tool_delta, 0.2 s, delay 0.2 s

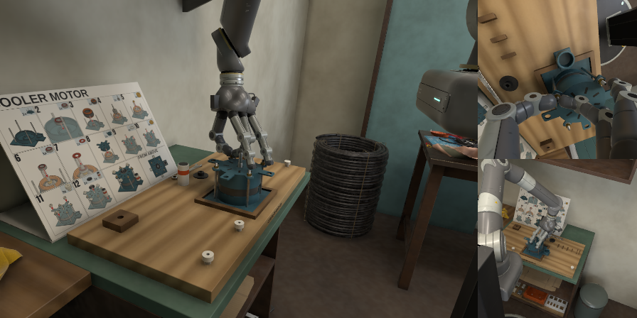R -2 262 760, 6 98 -17, 70 -17 -70, 3, tips 0 -14 157, 30 97 176, 0 12 161, -30 95 176. Camera 379, 2 34 94, 100 -6 0

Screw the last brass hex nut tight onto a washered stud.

R501501502499500462504t500497500i500500500m500502500r500500500
